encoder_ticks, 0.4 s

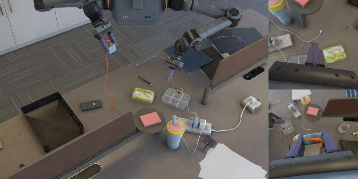R joints 114 58 -79 126 -73 13 -59, 461 -150 517, 42 44 -80, 72 -69 0, 49. L joints 74 71 -93 138 -40 -32 -84, 414 173 245, 51 -39 -76, -65 -76 -5, 0. Torso joints 458. Base. Camera 1783 -77 1519, -71 3 -71, 3 100 1
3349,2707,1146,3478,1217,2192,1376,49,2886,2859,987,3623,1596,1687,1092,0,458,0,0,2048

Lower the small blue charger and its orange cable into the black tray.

3528,2719,1035,3404,1214,2275,1371,40,2887,2859,988,3624,1596,1687,1093,0,459,0,0,2048
